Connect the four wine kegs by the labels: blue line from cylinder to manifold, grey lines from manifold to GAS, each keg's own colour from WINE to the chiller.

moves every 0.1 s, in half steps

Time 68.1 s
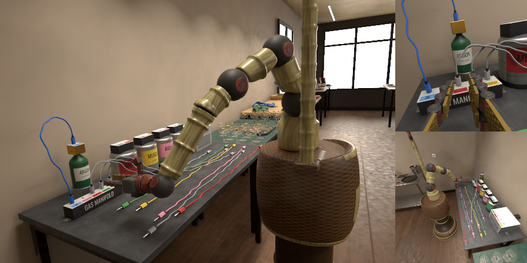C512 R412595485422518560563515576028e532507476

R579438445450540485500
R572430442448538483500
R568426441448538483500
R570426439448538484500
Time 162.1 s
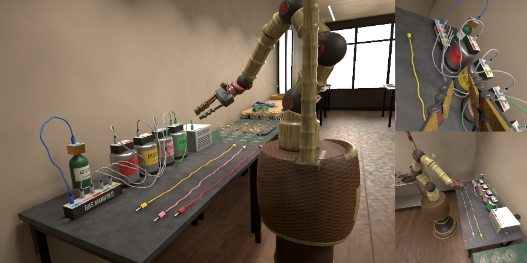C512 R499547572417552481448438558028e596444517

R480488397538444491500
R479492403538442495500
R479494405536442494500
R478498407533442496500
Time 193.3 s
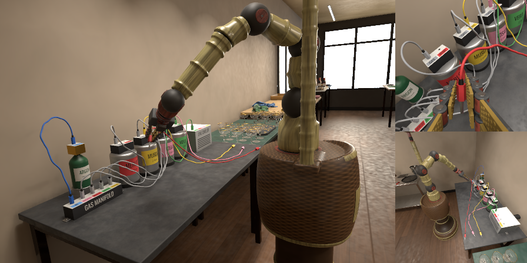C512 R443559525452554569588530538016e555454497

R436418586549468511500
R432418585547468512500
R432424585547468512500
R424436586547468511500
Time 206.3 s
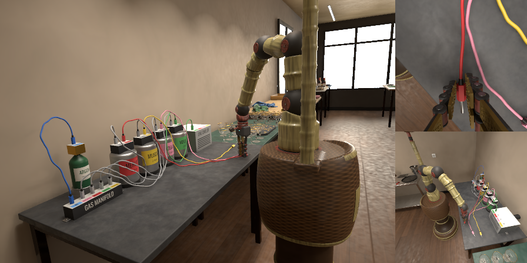C512 R562623633500600500456500590016e582473569

hold
R503468496501502504500
R504436499500504512500
R496402509501512529500
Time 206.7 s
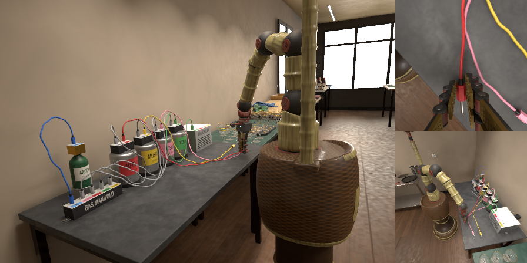C512 R562614633494600501458497591016e584469565

R482388519500520543500
R462384540501524551500
R443392555500524555500
R429404568500524555500
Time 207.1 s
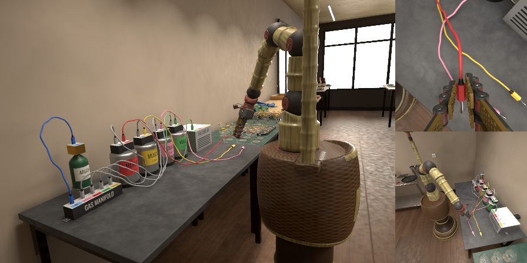C512 R553592642459591506478484596016e592461559

R422414573502526557500
R419416575502526557500
R422416573502526557500
R421414575504526558500
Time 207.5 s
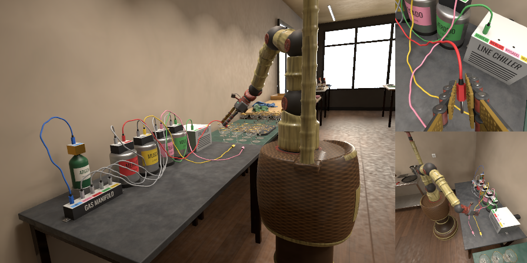C512 R536575658429569516503480598016e594464563

R419416575504526558500
R419416575504526558500
R417420574504526558500
R413432576504528558500
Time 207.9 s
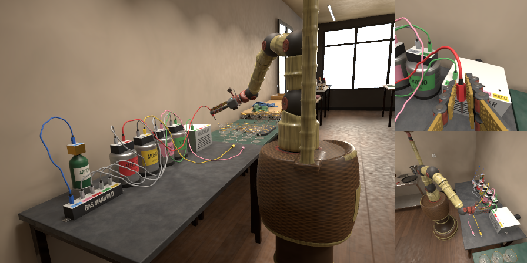C512 R518558675412536532529485595016e592471568

R406450572502528557500
R396478569502526557500
R397504563503524553500
R421542545502518533500
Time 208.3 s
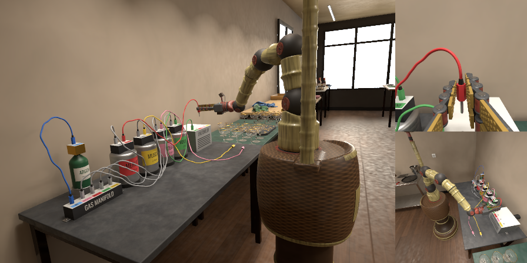C512 R497557690412503547547499588016e582486577

R449564525501510514500
R478562508
R494550499
R501536496
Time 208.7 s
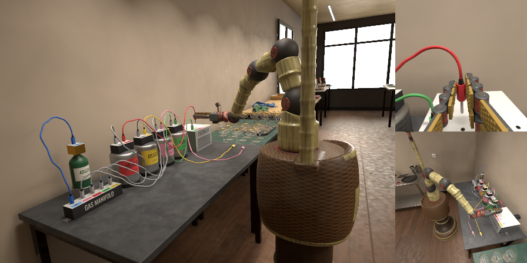C512 R492569693413499550550500587016e577499583

R501526496
hold
R500502498
hold
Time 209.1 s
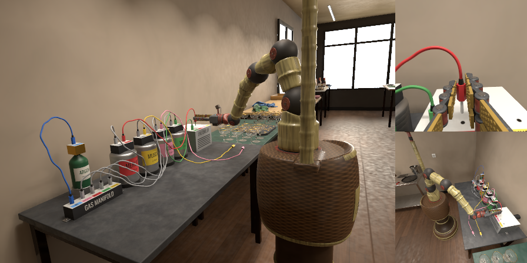C512 R492572693413500550550500587016e576501584

hold
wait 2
R505506495
R509518494
R507522495
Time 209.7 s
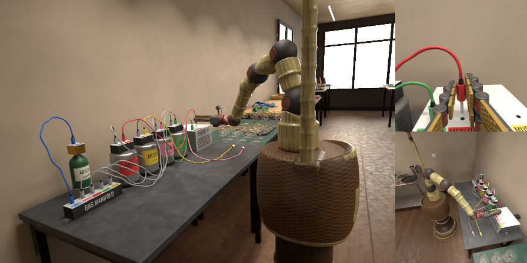C512 R493574692413500550550500587016e576502585

R503518496
R501516496
R501516496
R500518498
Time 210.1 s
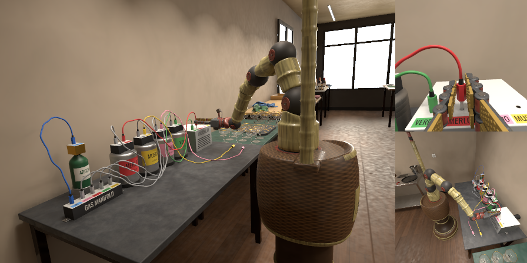C512 R493579692413499550550500587016e576506586

R501522496498500498500
R501532496497500495500
R501536494497500495500
R501546492495500495500
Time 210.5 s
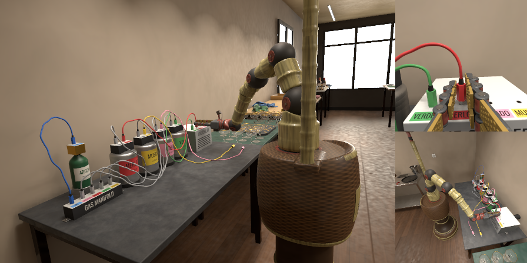C512 R493582692413499549549499587016e576508587

R501556492491500492500
R501552492489500492500
R502558490488502490500
R502560490
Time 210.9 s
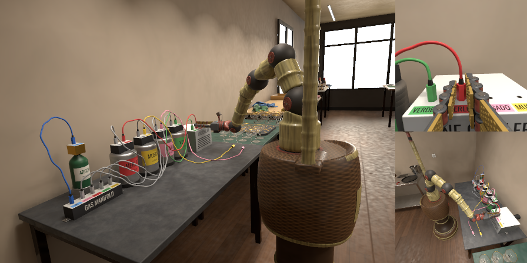C512 R493584692413500549549499587016e575511589

R502558490
R501538492491500494500
R501518494494500497500
R501504496496500497500
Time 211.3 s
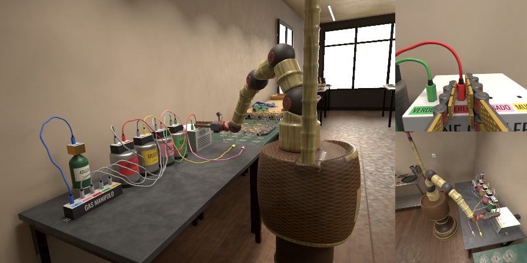C512 R493584692413500549549499587016e575510588

R501496496498500500510
R501494496498500500508
Re505520485
R501494496500500500500
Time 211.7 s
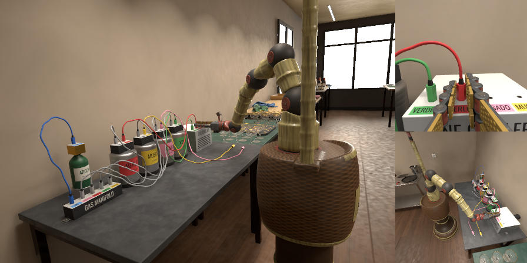C512 R493584692413500549549499587016e576509587

hold
hold
hold
R503494496
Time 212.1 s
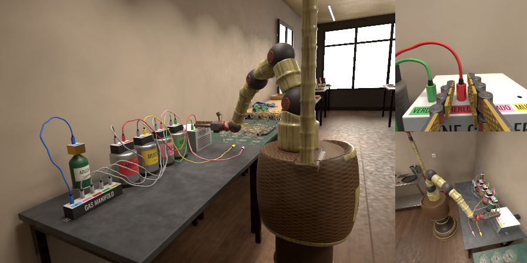C512 R493584692413500549549499587024e576509587

hold
hold
hold
R523486484
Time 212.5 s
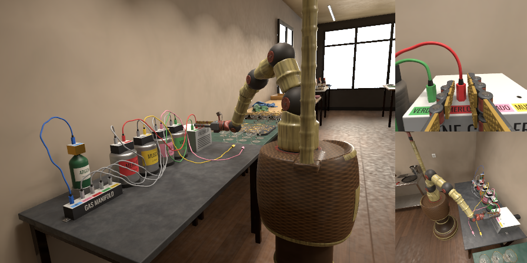C512 R493584692413500549549500587024e576509587

R550474468
R580460451
R595456444503496494504
R593456446508480479500
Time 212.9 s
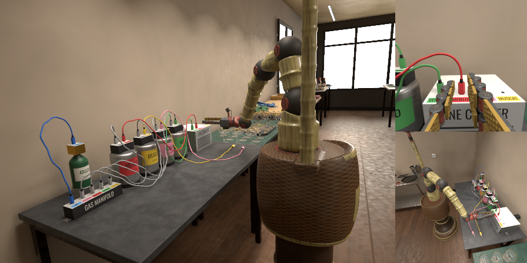C512 R510576682412502548548497588024e584499581

R584460452515466462500
R582462460519460453500
R582460464519458451500
R584454473519456451500
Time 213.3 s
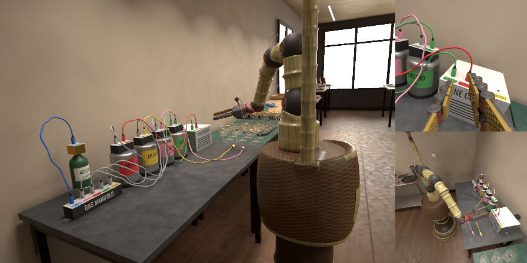C512 R528568674407528524517474595028e595484577

R585452481519456451500
R590460486519458449500
R593474490519458449500
R597498493519458449500
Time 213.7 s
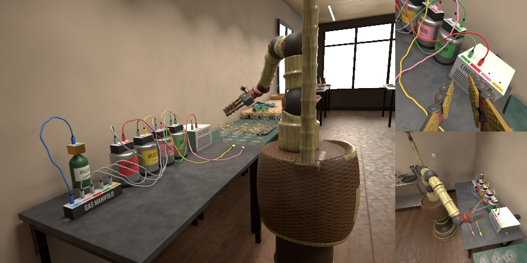C512 R547562672418558503476462589028e601473576

R592526494519458451500
R576556495519458451500
R558576494519460449500
R540588495519460449500
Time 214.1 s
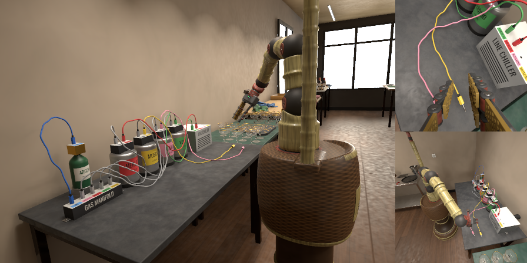C512 R562575671444583492439466571028e601474580

R529592495519458449500
R521596498519458449500
R514596499521460449500
R511594498521460451500
